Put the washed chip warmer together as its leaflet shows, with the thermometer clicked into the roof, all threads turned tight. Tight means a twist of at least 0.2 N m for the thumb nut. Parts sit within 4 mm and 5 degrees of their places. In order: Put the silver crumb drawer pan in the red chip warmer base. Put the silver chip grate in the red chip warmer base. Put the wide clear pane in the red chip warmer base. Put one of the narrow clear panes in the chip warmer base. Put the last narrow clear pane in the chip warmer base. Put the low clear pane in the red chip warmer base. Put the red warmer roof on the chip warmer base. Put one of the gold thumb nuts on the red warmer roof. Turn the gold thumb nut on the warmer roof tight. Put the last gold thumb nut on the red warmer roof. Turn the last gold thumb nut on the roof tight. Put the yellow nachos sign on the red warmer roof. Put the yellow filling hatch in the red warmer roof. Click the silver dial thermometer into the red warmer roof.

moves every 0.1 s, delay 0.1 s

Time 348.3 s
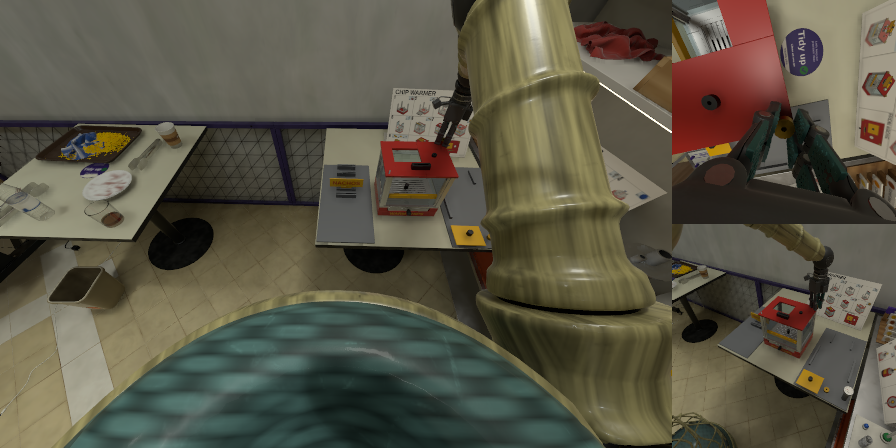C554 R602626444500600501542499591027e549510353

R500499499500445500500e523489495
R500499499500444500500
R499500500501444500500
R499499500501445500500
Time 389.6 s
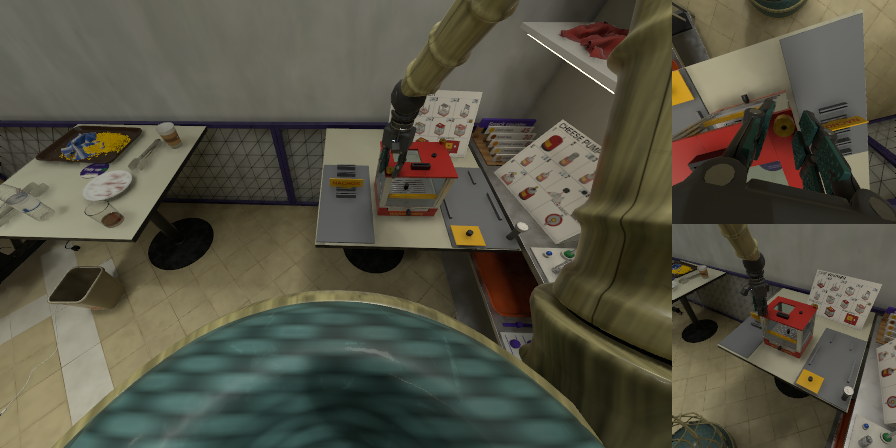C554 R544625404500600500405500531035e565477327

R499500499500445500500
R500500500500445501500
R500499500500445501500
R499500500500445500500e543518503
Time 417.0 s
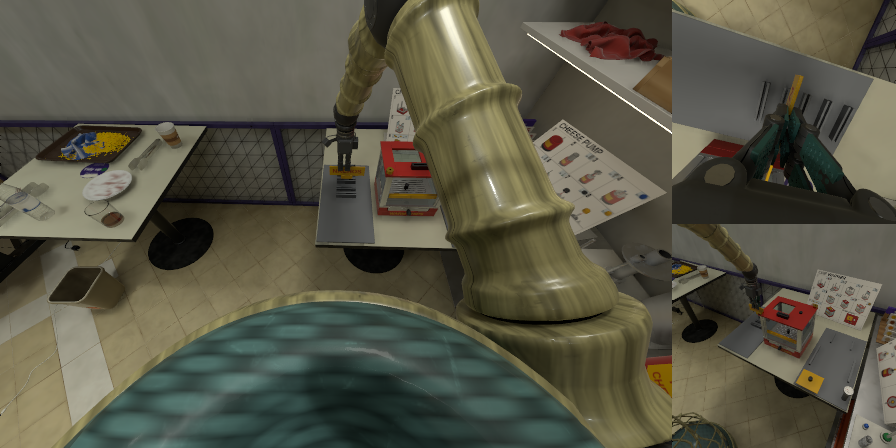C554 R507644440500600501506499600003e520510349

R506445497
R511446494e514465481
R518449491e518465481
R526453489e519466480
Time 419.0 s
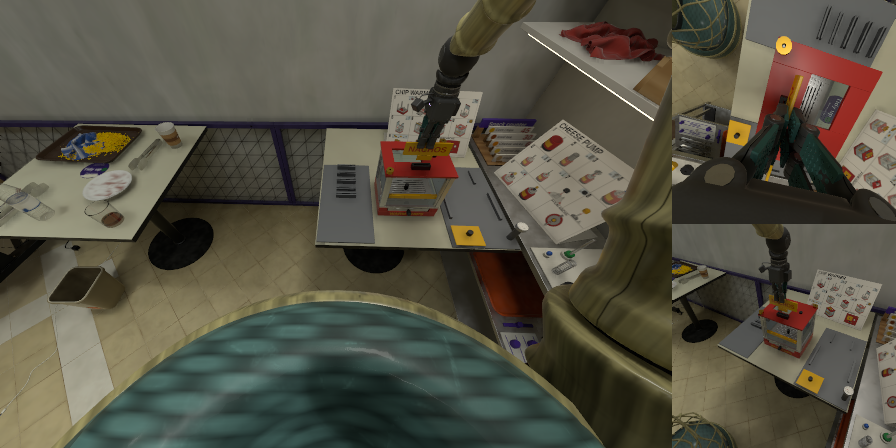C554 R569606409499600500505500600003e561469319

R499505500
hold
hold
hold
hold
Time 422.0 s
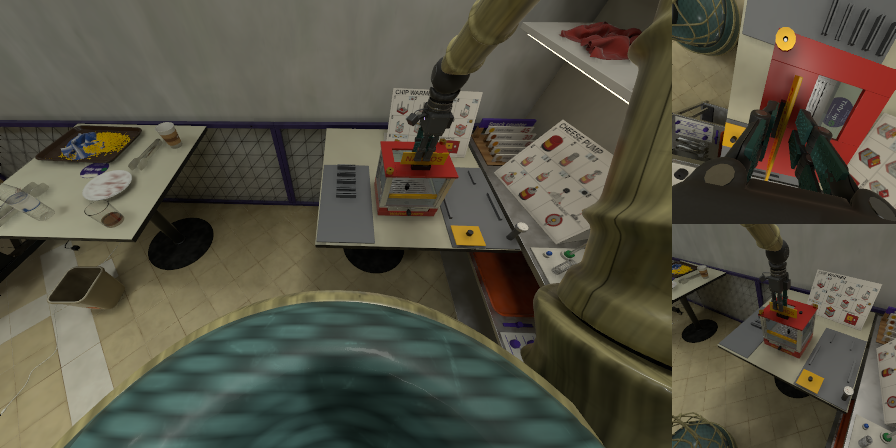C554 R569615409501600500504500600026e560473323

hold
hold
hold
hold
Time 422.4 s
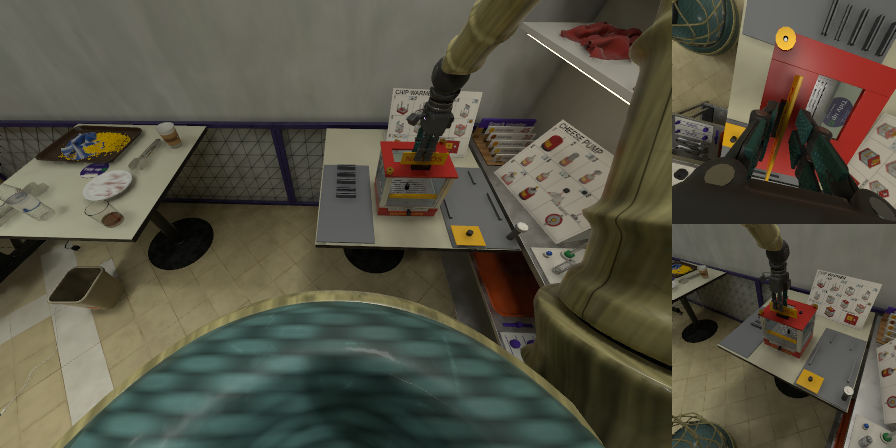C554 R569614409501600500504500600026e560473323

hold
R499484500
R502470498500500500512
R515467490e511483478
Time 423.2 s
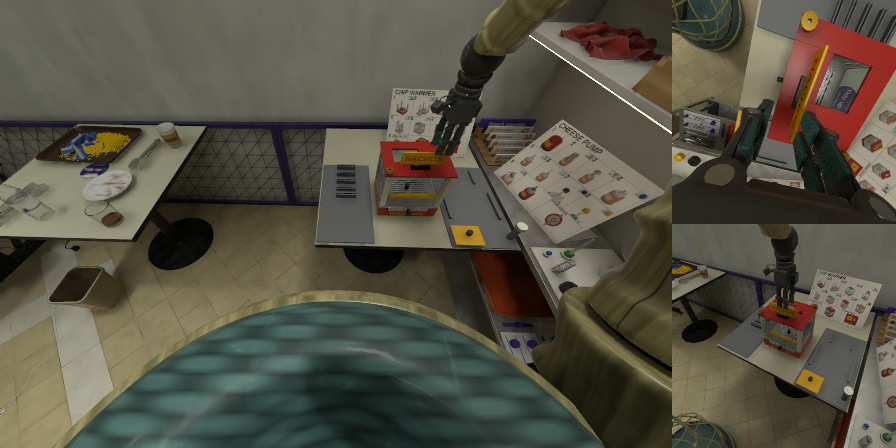C554 R585604399500600500504500600038e570465311

R543522474
R542527474
R540530475
R539533477500501500500
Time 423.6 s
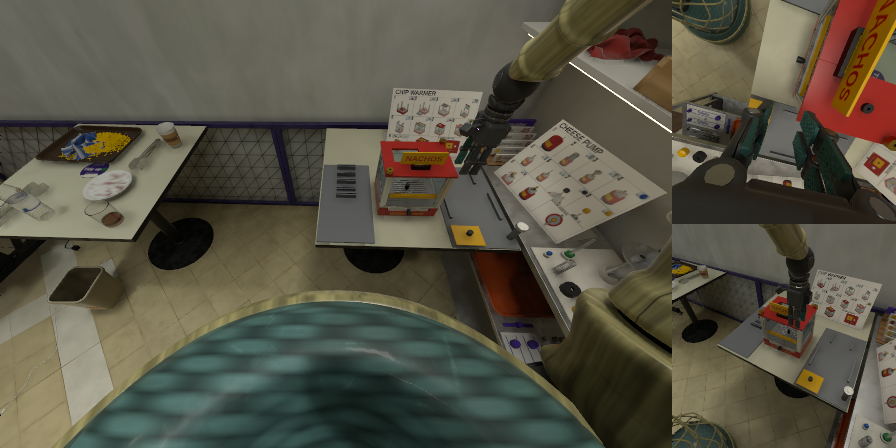C554 R605617387500600500505500600038e582468310

R537535478
R534538479e531517508
R531541481e530520511
R528544483e527524514
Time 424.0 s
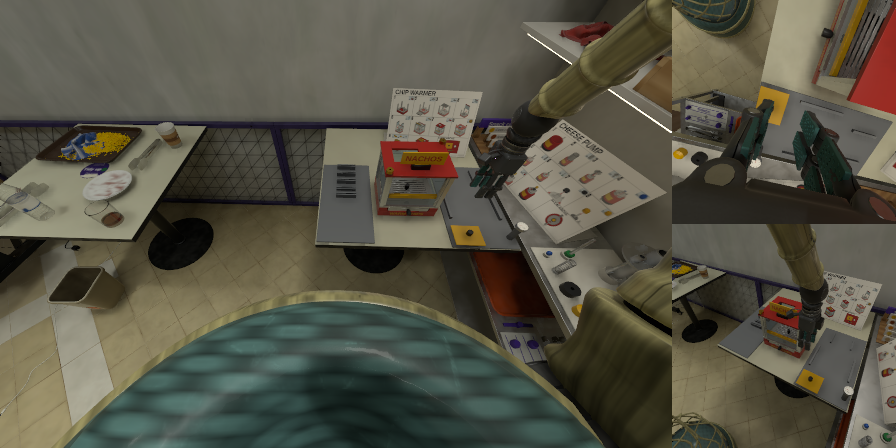C554 R620634378500600500505500600038e596475314

R525547485e525528517
R519549489
R513549492
R507543495
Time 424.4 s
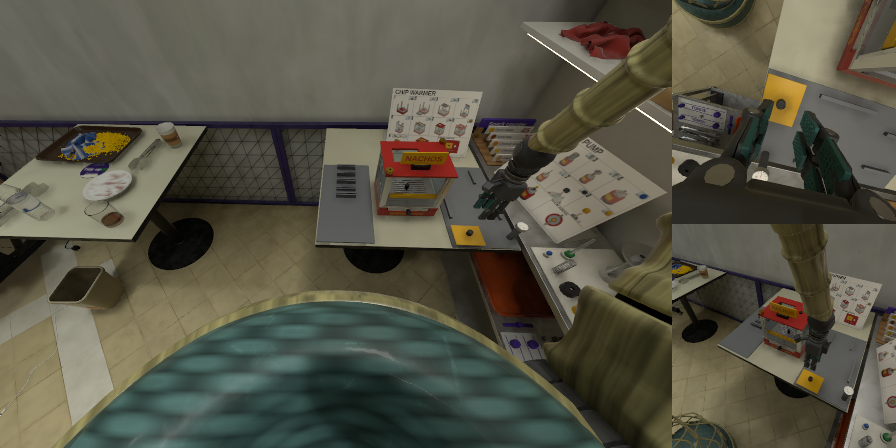C554 R627653373500600500505500600038e606488322

R502533498
R500517499
hold
hold
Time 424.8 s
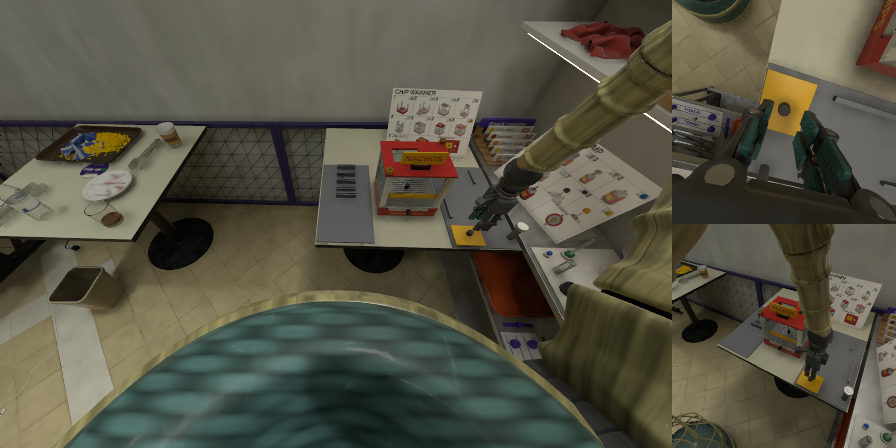C554 R628662372500600500505500600038e608495326

R499499500
hold
hold
hold
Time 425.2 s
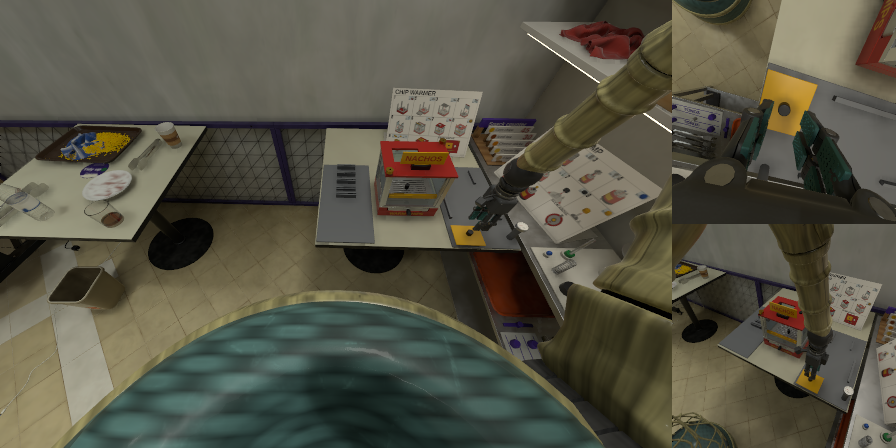C554 R628662373500600500505500600038e608495327

hold
hold
hold
R499499500
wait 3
R500514500
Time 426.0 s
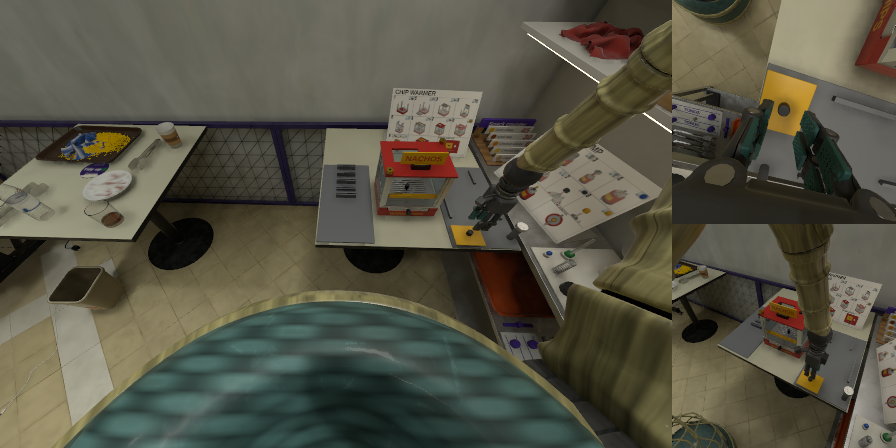C554 R628662373500600500505500600038e608495327

R500529501
R500536501
R500533501
R499523500
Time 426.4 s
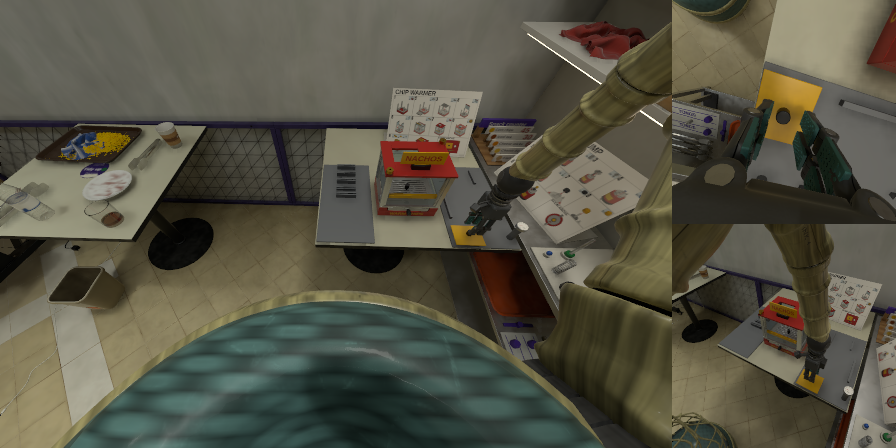C554 R628674373500600500506500600038e610505333

R499513499
R500506499
R500502500
hold
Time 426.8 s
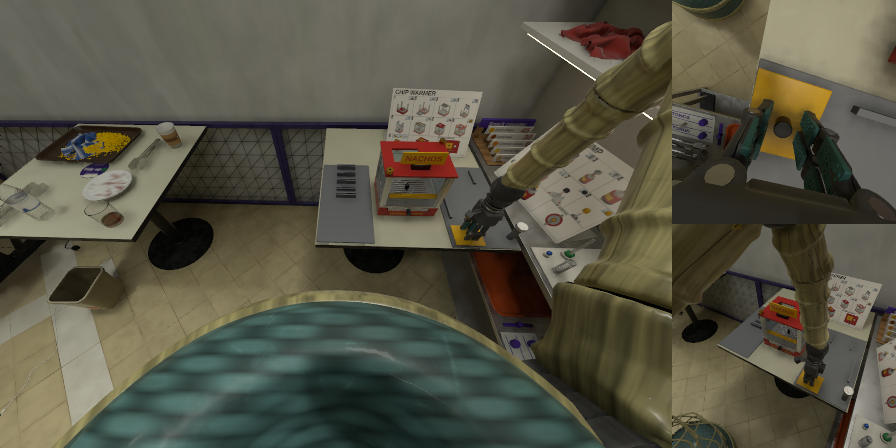C554 R628680373500600500505500600038e611509335

R499499500500501500462
hold
hold
hold
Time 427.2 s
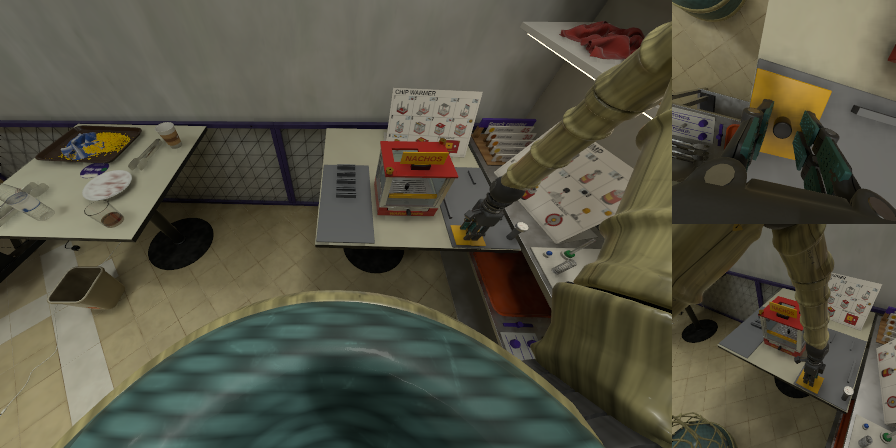C554 R628680373500600500506500600038e611509335

hold
hold
hold
hold
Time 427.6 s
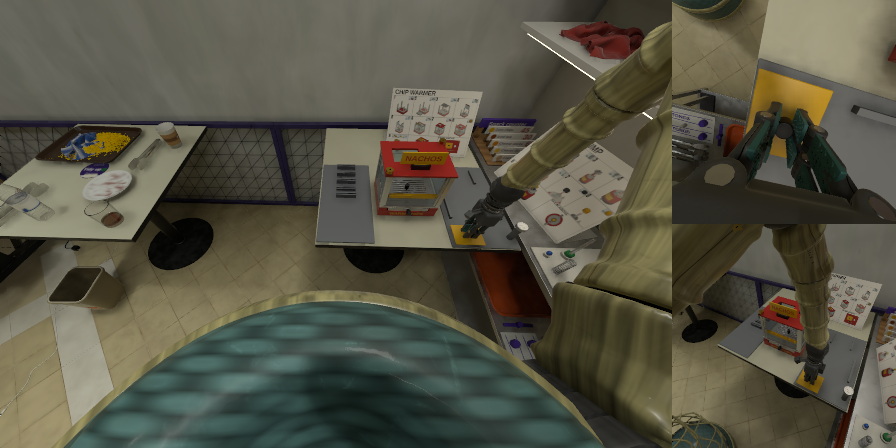C554 R628680373500600500506500600018e611509335

R500485500e502488491
R500469500e499476484
R499456499
R498449499
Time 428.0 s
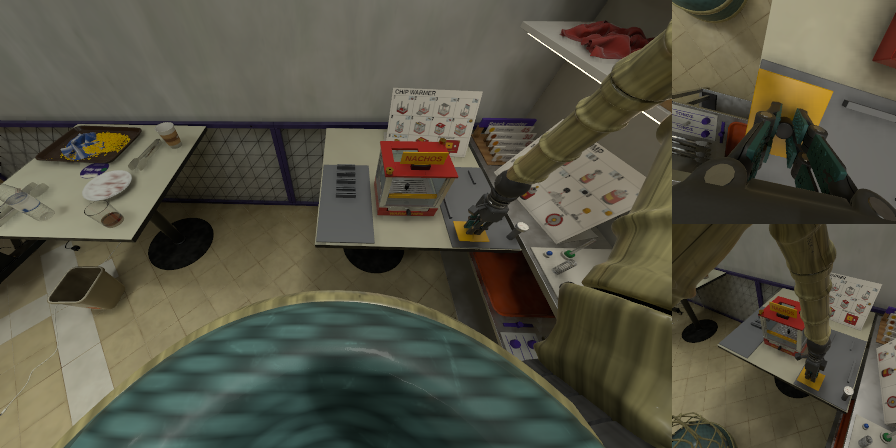C554 R628669373500600500506500600018e610500330

R499446501
R499447500
R497447502
R494447504e487467472
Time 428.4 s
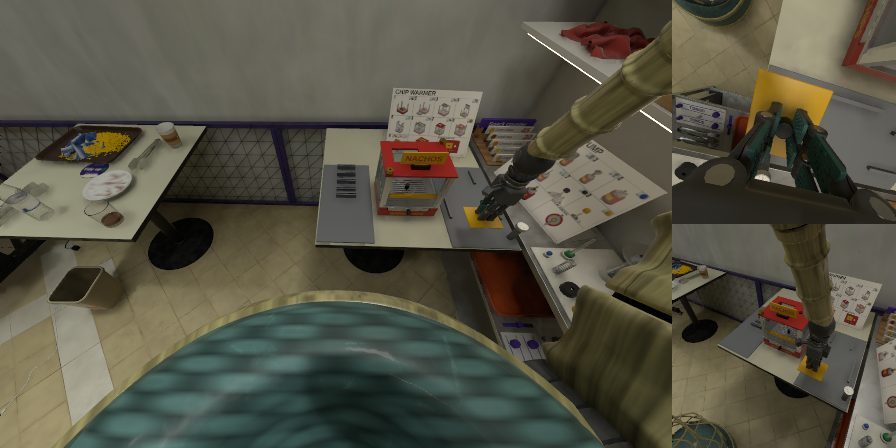C554 R627643374500600500506500600018e604483318

R490448508
R486449511500499500500
R482452515
R478455518
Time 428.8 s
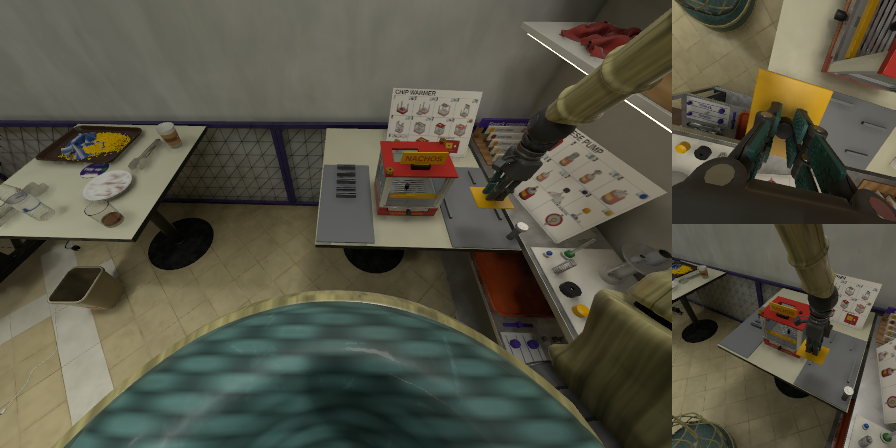C554 R622624378500600501506499600018e596471308

R474459522
R471462524e478488495
R468467527e478491498
R467471528e477494503
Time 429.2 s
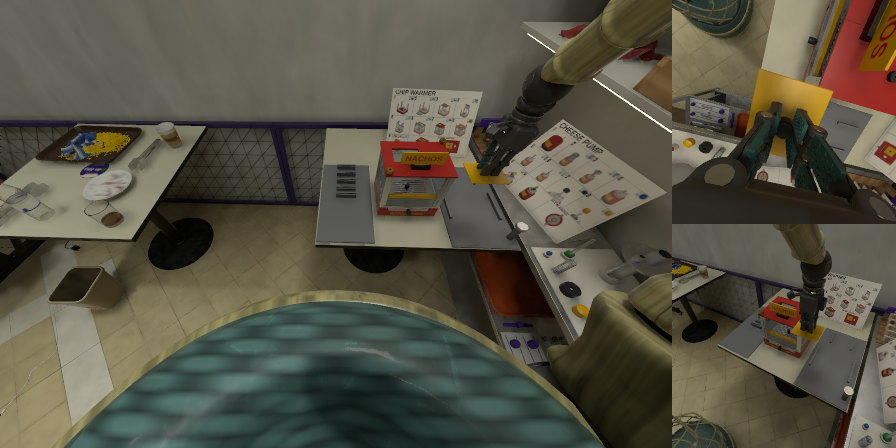C554 R608606390500600500506500600018e585465306

R464476530e476498508
R462480532e476501511
R461486533e476504514
R460490534e476507517
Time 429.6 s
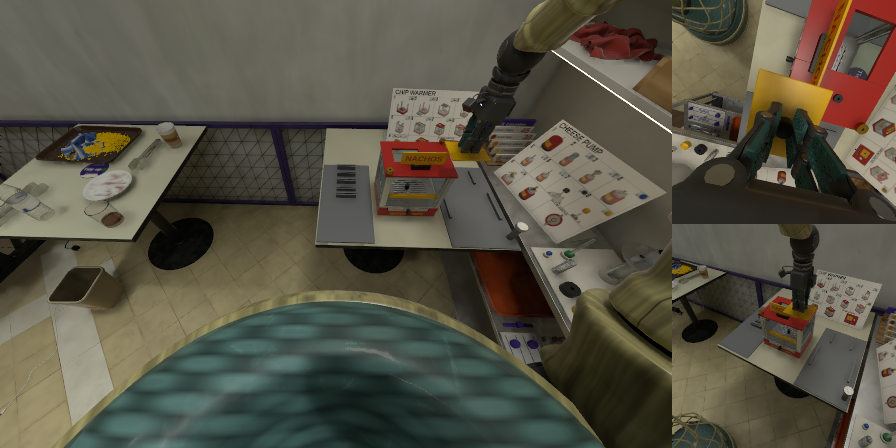C554 R592598404500600500506500600018e574465310

R459495534500499500500e476510520
R459501534
R460508533
R462515532
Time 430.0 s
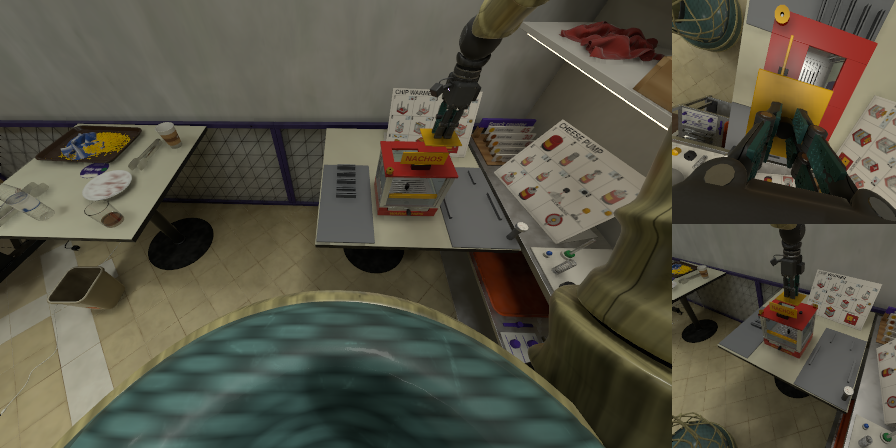C554 R577599417501600499505500600018e563471320

R466525528
R473533523
R482535515
R491531507
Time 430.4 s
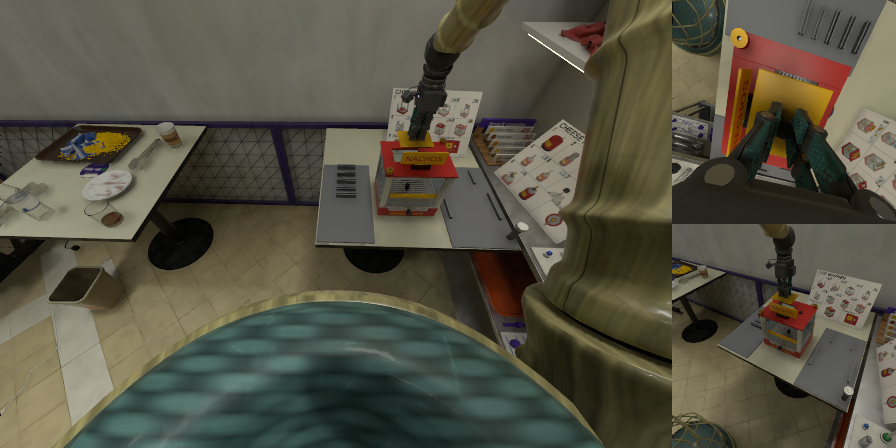C554 R564613428501600499505501600018e556481332

R498522502
R500513499e506506506
R500509499e506504503
R501508500e502504503
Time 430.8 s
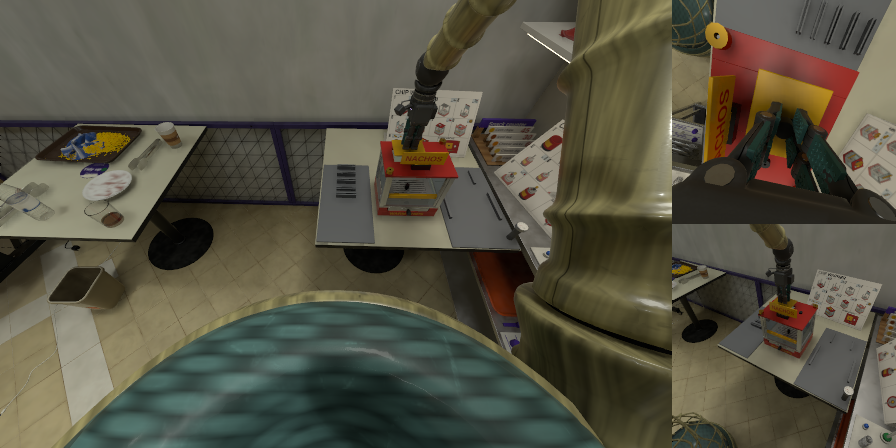C554 R564619428500600500505500600018e557485335

R500505500
hold
hold
hold
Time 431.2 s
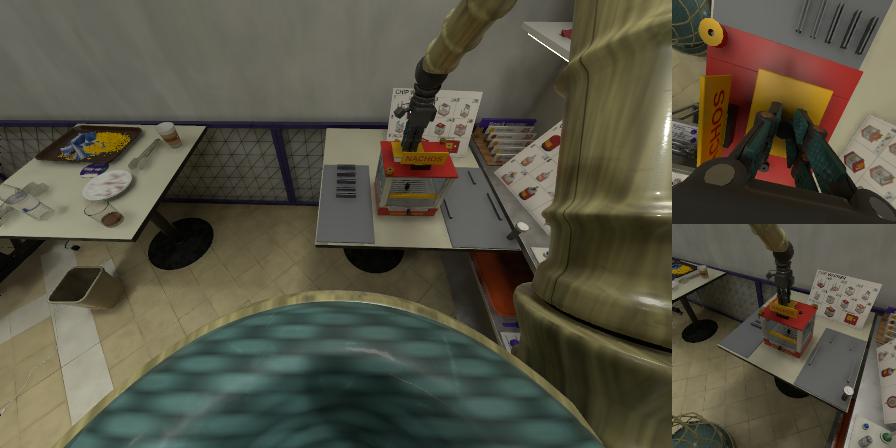C554 R564620428500600500505500600018e557485336

hold
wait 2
R500503499
R500507498500500501500
R500508498
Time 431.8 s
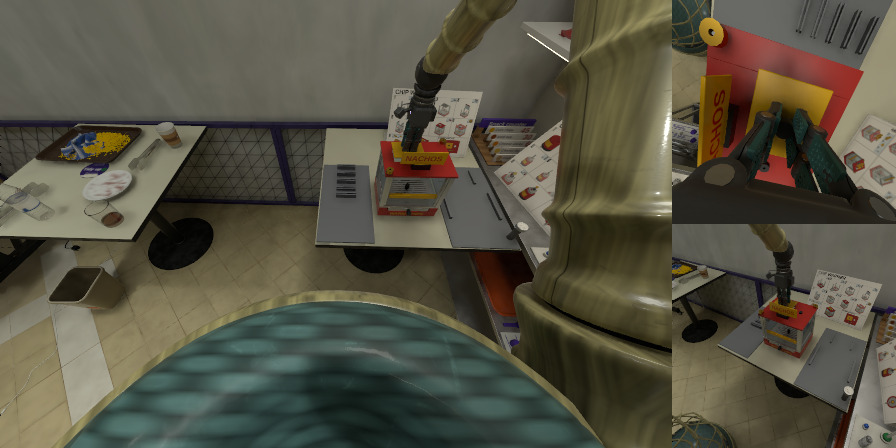C554 R564622428500600500505500600018e557486336

R500507499
R499505500
R499504500
hold
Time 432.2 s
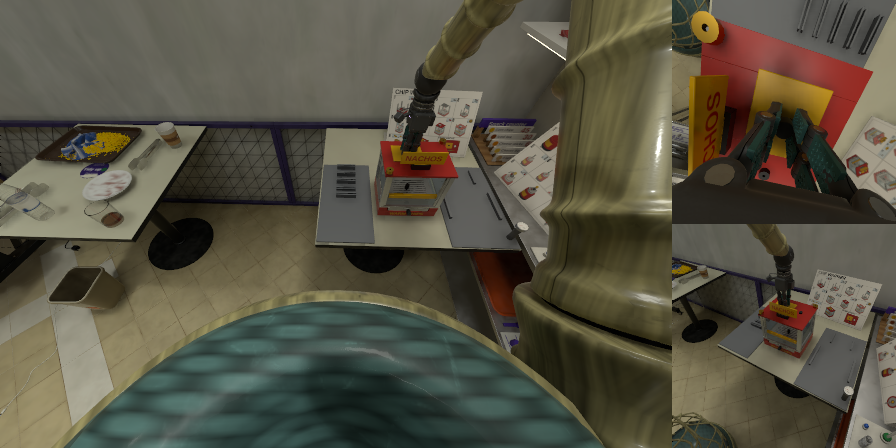C554 R564624428499600500505500600018e558487338

R500501499
hold
hold
R500499500500500500518
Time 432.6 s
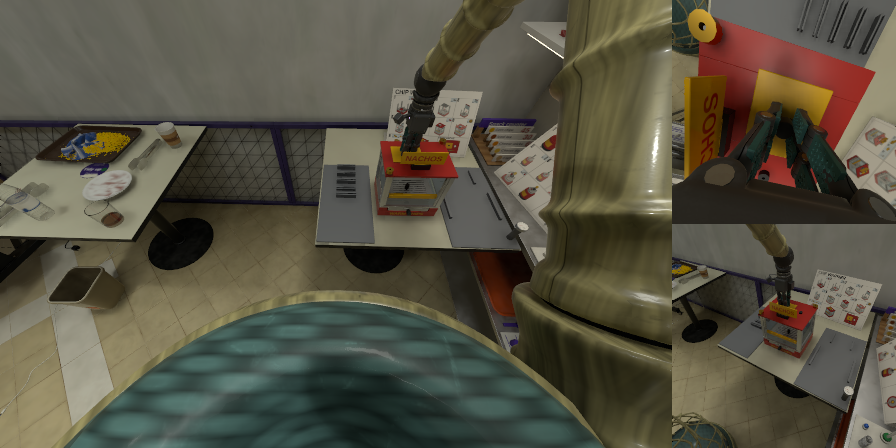C554 R564625428500600500505500600017e558487338

hold
hold
hold
hold
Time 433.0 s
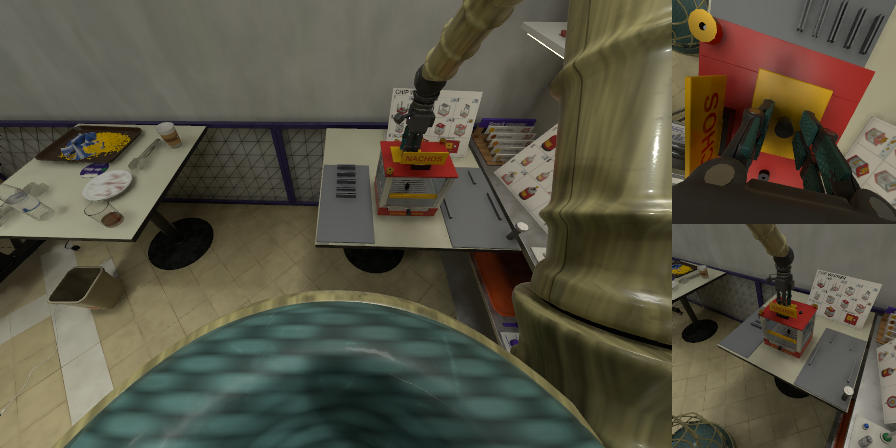C554 R564624428500600500505500600036e558487338

hold
R500486500
R501471499500500500522
R507460495
R516459490
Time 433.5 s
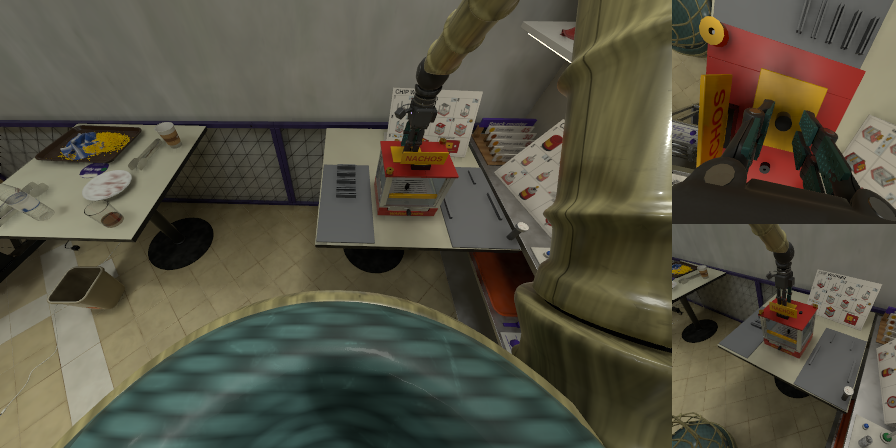C554 R566614427500600500505500600050e558482333

R530468485
R540481480e527484480
R546492477
R548498476
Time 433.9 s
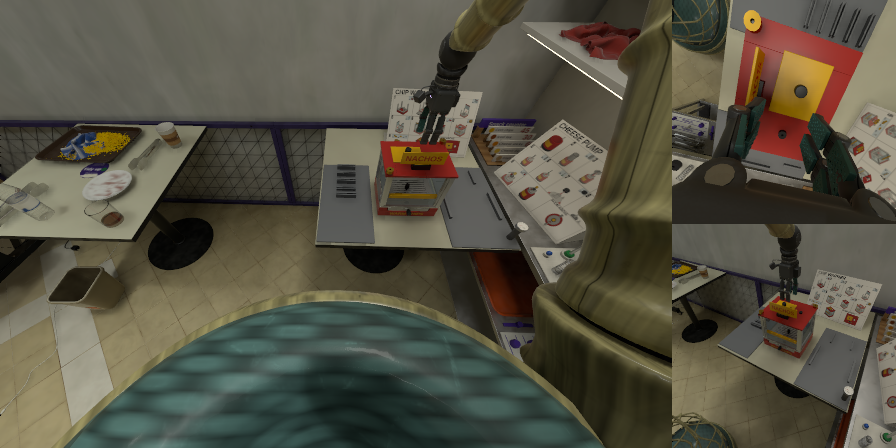C554 R579605420499600500505500600058e568474323

R546503475
R545505476
R546509476
R546511477e531501490
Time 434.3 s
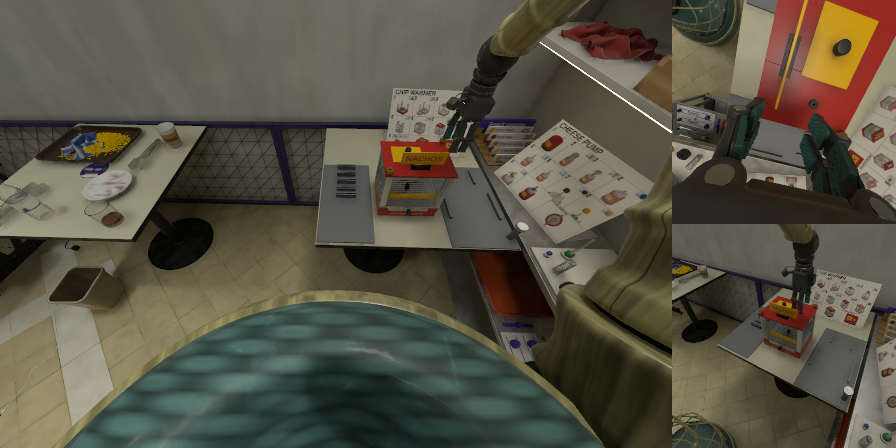C554 R599606409499600500505500600058e580472318

R546513476e532502490
R545513477e529503491
R543515477e528505492
R543516477e528507492
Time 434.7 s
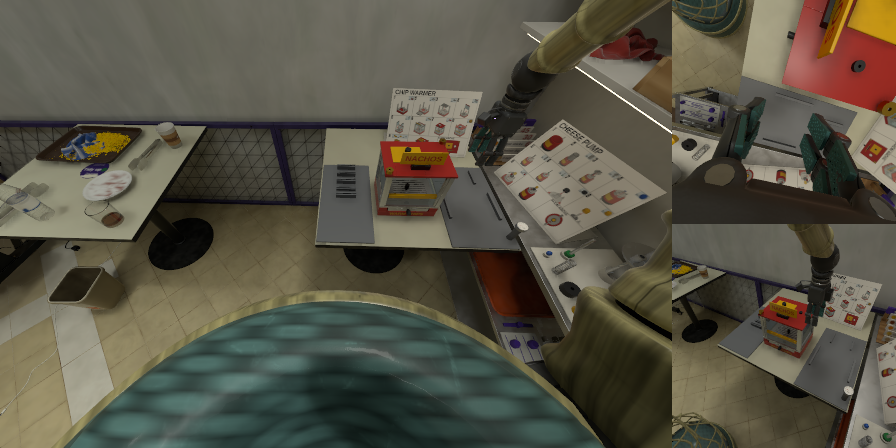C554 R621613397499600500505500600058e594474313

R544518477e528508492
R544519477e529509493
R543520478e529510493
R541521478e528512494
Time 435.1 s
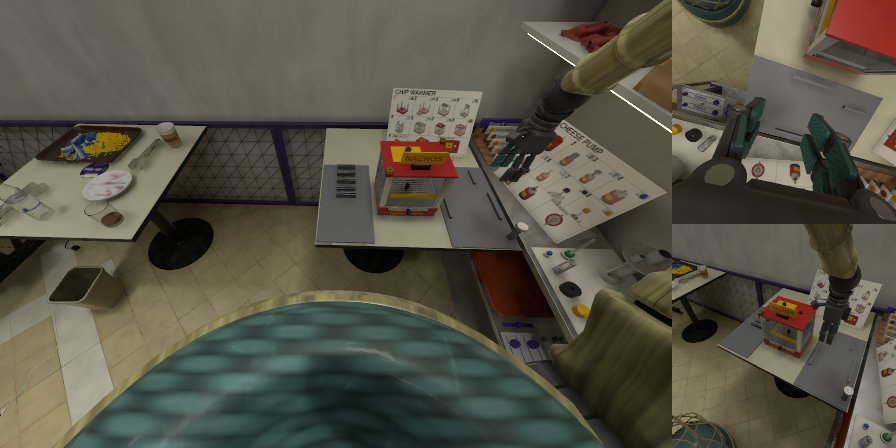C554 R638620389499600500505500600058e607478310

R541523478e528514494
R541524479e528516495
R539527479e529518496
R538529480e528520497
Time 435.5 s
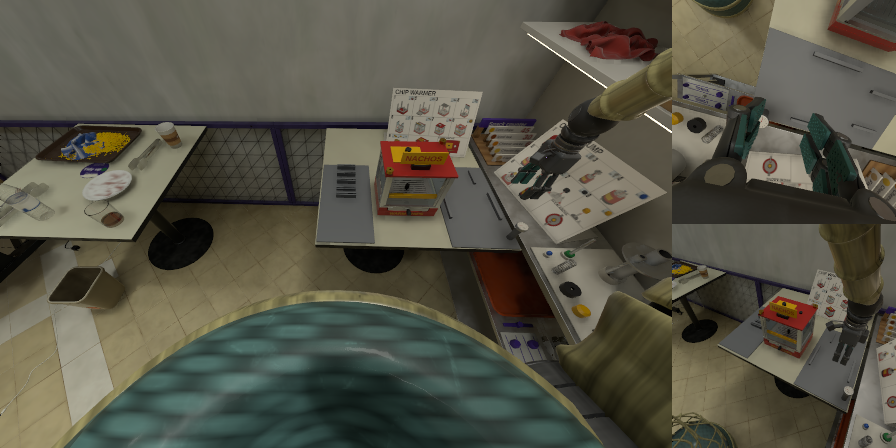C554 R658632378499600500505500600058e620485307

R534533483e527522499
R529535485
R518533490
R508528495
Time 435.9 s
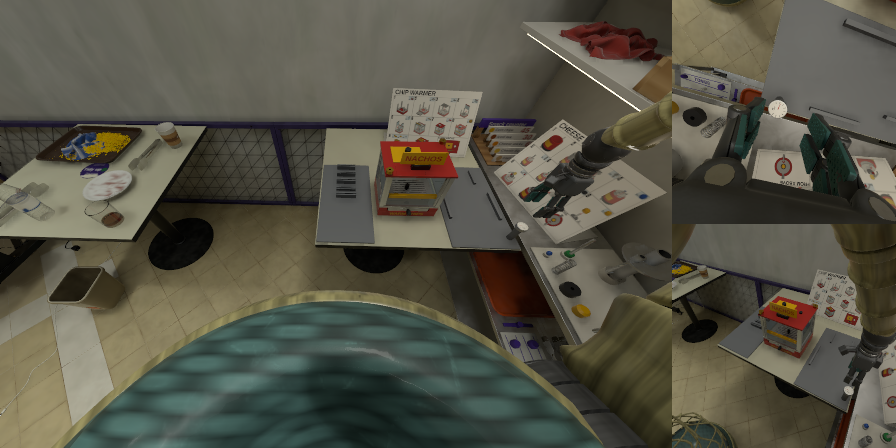C554 R669646371499600500505500600058e630495307

R501516498
hold
hold
hold
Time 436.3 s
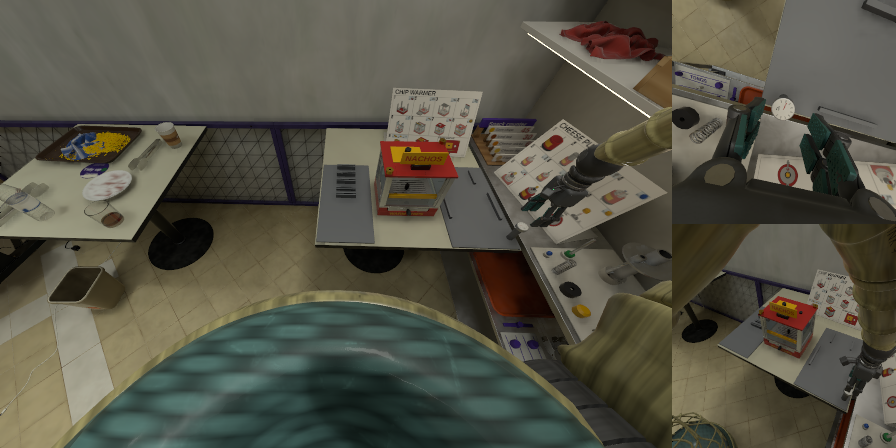C554 R671652371500600500505500600058e632498309

hold
hold
R499513500501501500500
R498526499
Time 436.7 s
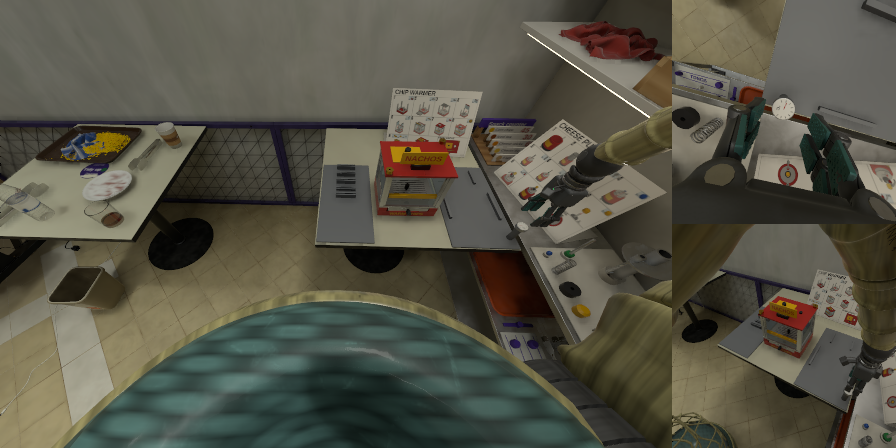C554 R671652371500600500505500600058e632499310

R498531499500501499500
R499528500
R499521500
R499513499
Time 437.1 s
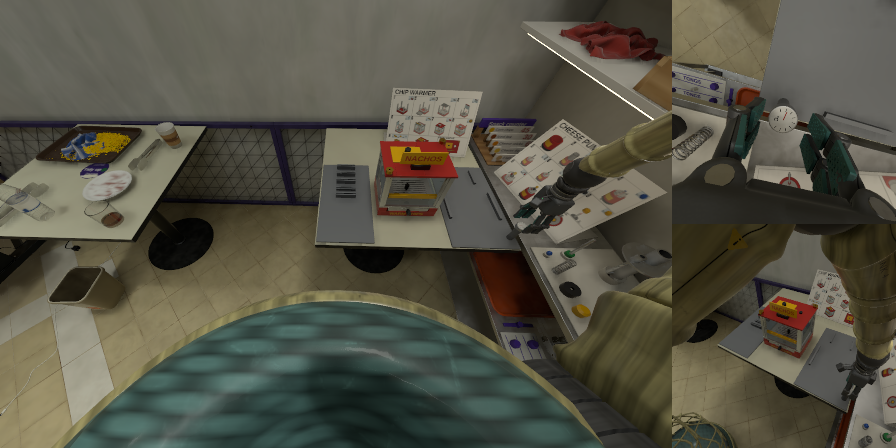C554 R670665370500600500506500600058e633507315

R499505499
hold
hold
R499499499500500500460
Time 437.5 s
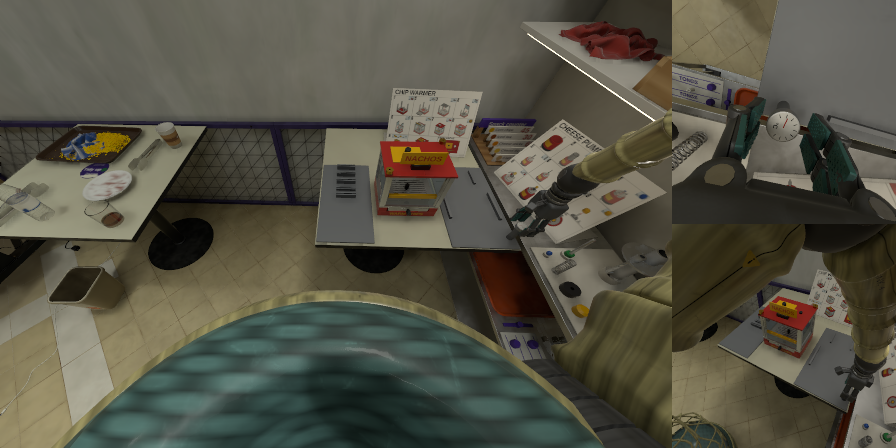C554 R670667370500600500506500600058e634508316

R499499499500500500460
R499499500500500500460
R500500500500500500463
R500500500e504502497
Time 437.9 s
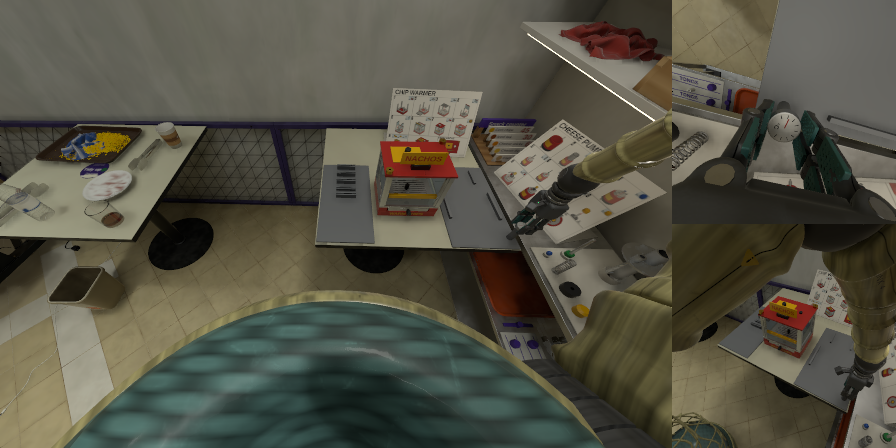C554 R670667370500600500506500600037e634508316

hold
hold
hold
hold
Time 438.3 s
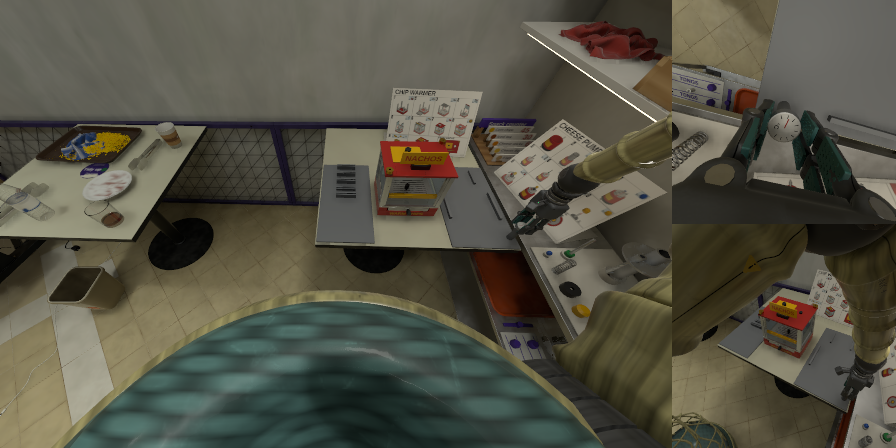C554 R670667370500600500506500600036e635508315

hold
R499485500
R499469500
R498455500
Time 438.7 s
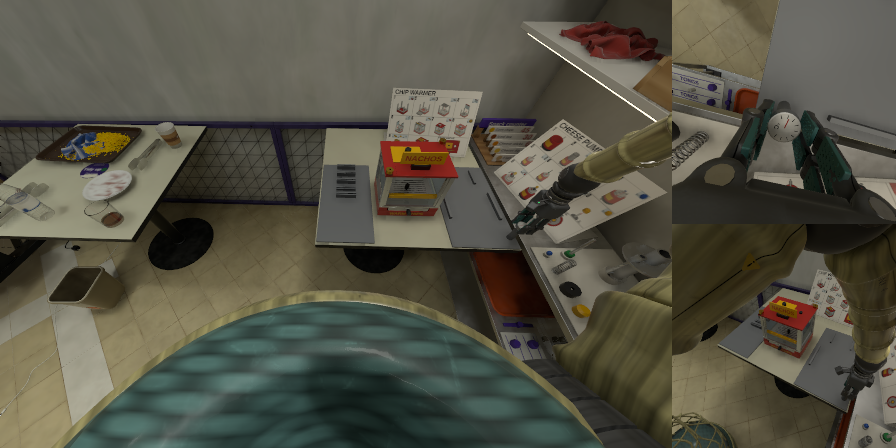C554 R670661370500600500506500600036e633504312

R496449502
R486450508
R476456516e479472492
R469462521
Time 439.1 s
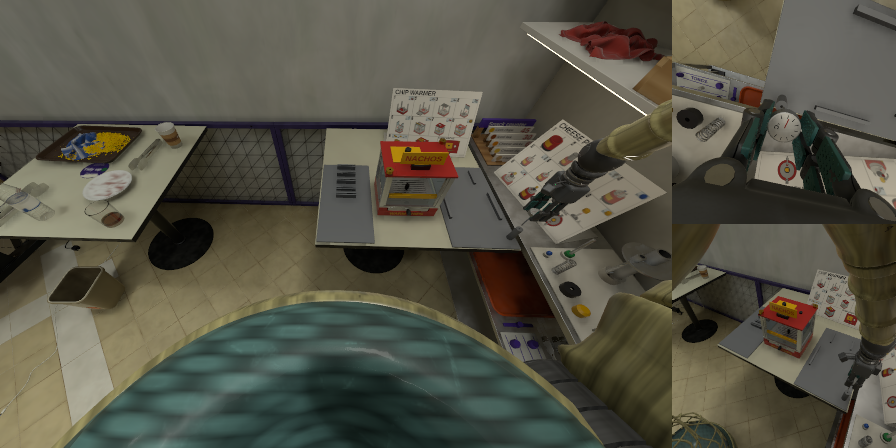C554 R665641374501600501506499600036e625490308

R465466523
R462469524
R460472525
R460473525
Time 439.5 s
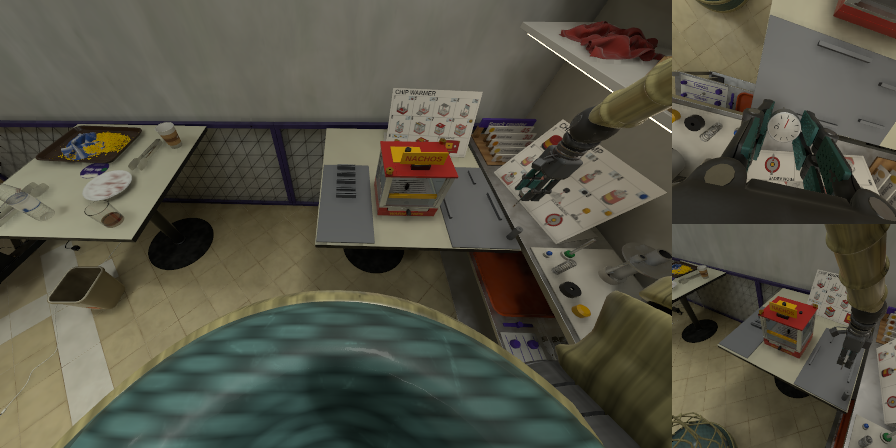C554 R649627385501600500506500600036e612482311

R460474526
R460475526500499500500e474490506
R459477527
R459477527
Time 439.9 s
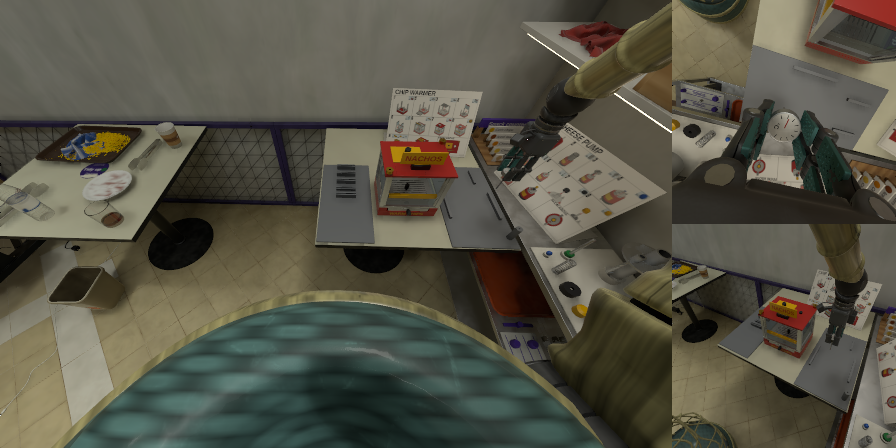C554 R632617396501600500505500600036e599477314

R459478527
R458479527
R458480527
R457481528e476499509
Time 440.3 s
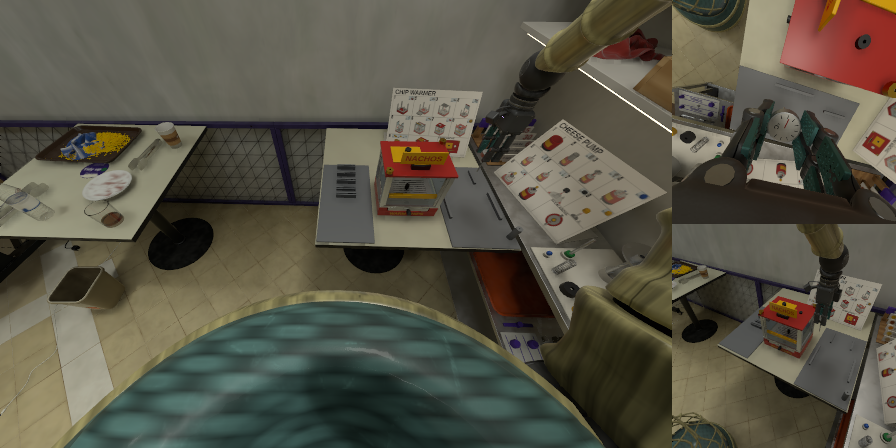C554 R617609407501600500505500600036e586475318

R458483528
R458485528
R458488527
R465496522500499500500
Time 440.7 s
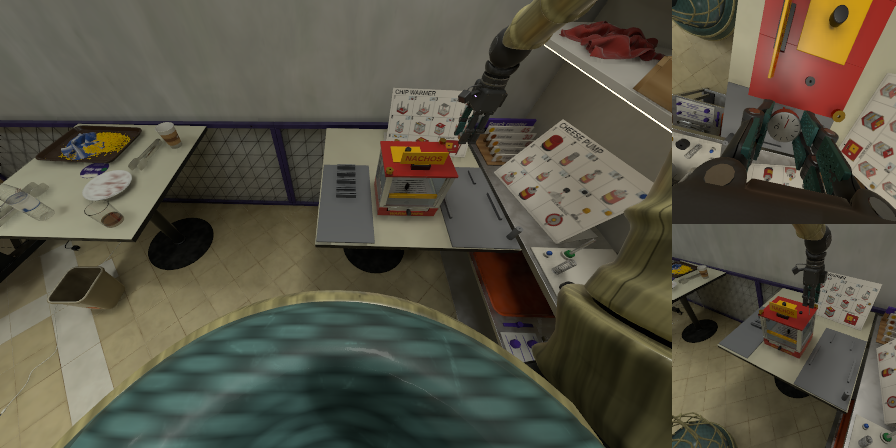C554 R596601421501600500505500600036e575476323

R474504517
R487509510
R496510503
R499509499
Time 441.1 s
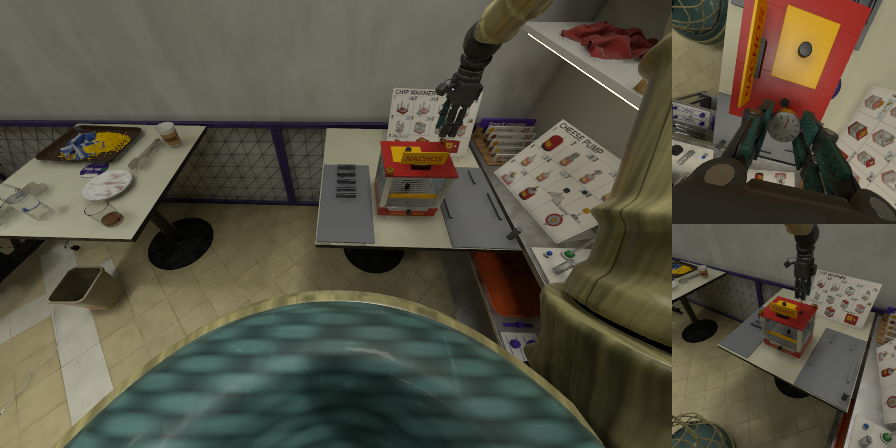C554 R590604426501600500504500600036e571479328

R500507499
R500504500
hold
hold
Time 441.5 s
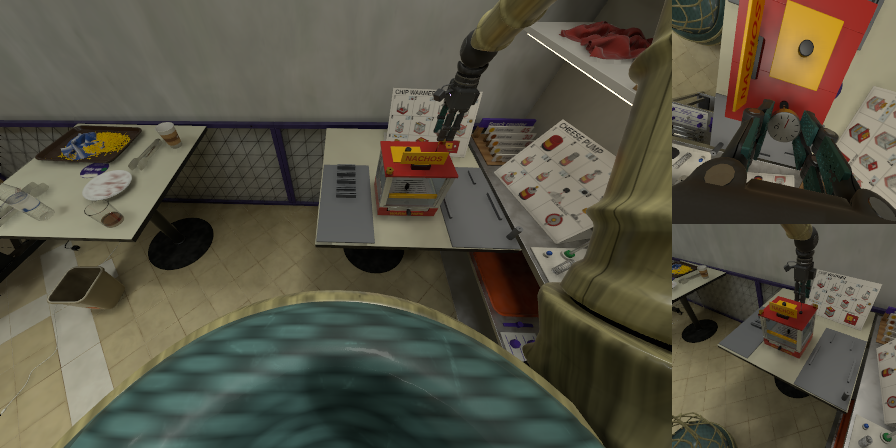C554 R590606426501600500504500600036e571480328

hold
hold
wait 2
R499503499
R499506499500500501500
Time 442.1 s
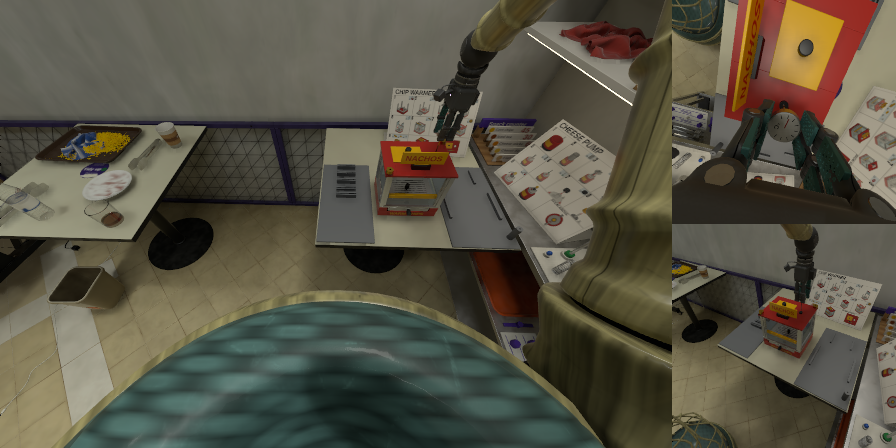C554 R590607426501600500504500600036e571480329

R499508499
R500508499501499501500
hold
hold
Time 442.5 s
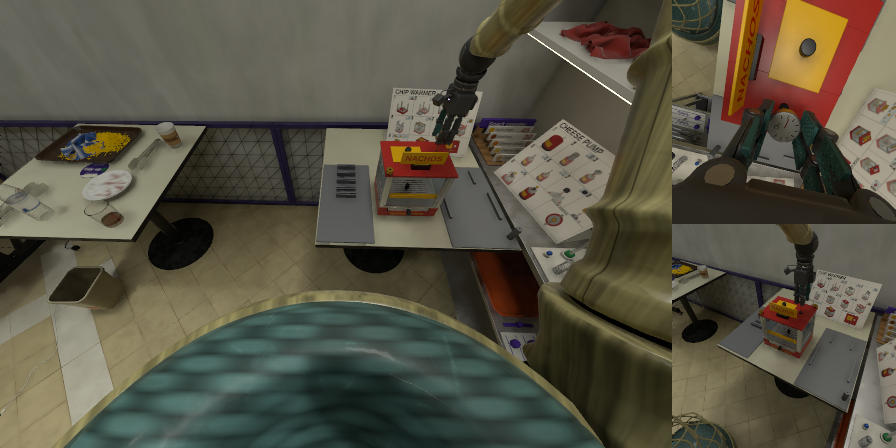C554 R589610425499600501503499600036e572481329

hold
R499512500
R499525500e504512511
R500530500e504514512
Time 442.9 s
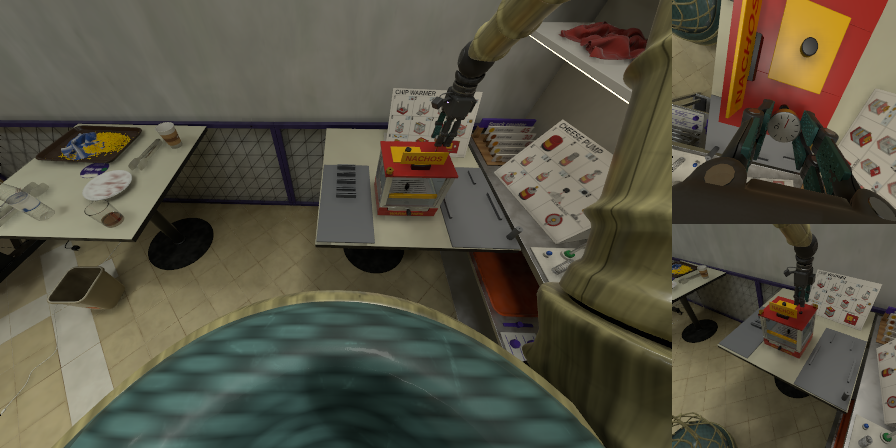C554 R589617426500600501503499600036e573483331

R500525500e503512511
R499517499e502509508
R499510500e501505505
R499507499e500504504
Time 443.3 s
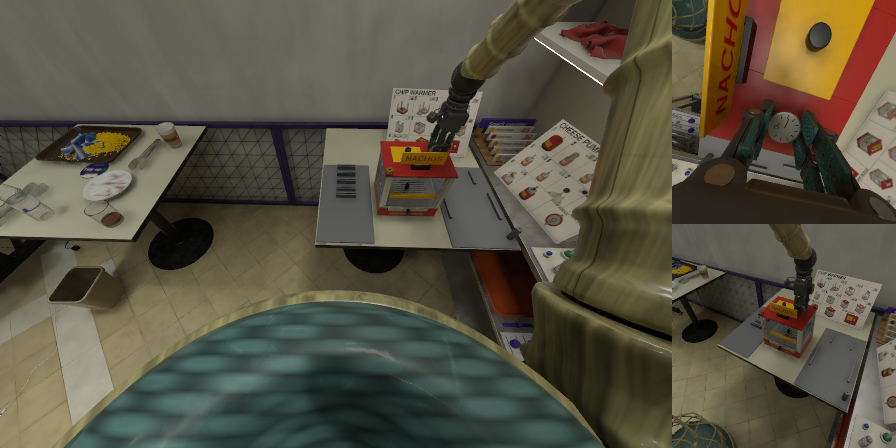C554 R589624426500600501503499600036e574487335

R499507499e500504503
R499508499e500505504
R499510500e500505504
R499511500e500505504
